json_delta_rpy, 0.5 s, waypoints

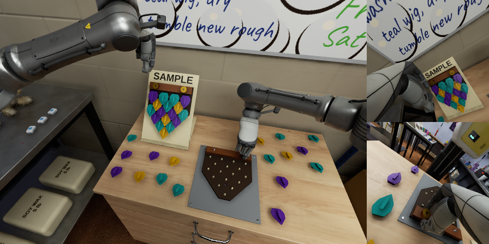R 596 -196 45, 0 0 -100, -97 24 0, 16, tips 15 28 134, 16 73 135, 7 47 73, -11 44 65. L 654 163 362, 0 0 -100, -100 0 0, 5, tips 17 -35 122, 19 -66 124, 7 -47 80, -11 -44 71. Base. Camera 139 8 634, 72 7 -69, 9 -100 0

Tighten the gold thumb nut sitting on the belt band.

{"right": {"position": {"x": 0.3, "y": 0.0, "z": 2.1}, "rotation": {"roll": 0.0, "pitch": 0.1, "yaw": -2.8}, "grip": 0.06, "thumb": {"thumb_x": 0.4, "thumb_y": 8.0, "thumb_z": -0.5}, "index": {"index_x": 0.9, "index_y": -7.6, "index_z": -1.1}, "middle": {"middle_x": -0.8, "middle_y": -0.3, "middle_z": 5.3}, "ring": {"ring_x": 0.0, "ring_y": -1.0, "ring_z": 4.6}}, "left": {"position": {"x": 0.3, "y": -0.4, "z": -0.2}, "rotation": {"roll": 0.0, "pitch": -0.1, "yaw": 0.0}, "grip": 0.04, "thumb": {"thumb_x": -0.2, "thumb_y": 0.5, "thumb_z": 0.0}, "index": {"index_x": -0.1, "index_y": 0.1, "index_z": 0.0}, "middle": {"middle_x": 0.0, "middle_y": 0.0, "middle_z": 0.1}, "ring": {"ring_x": 0.0, "ring_y": 0.0, "ring_z": -0.2}}}
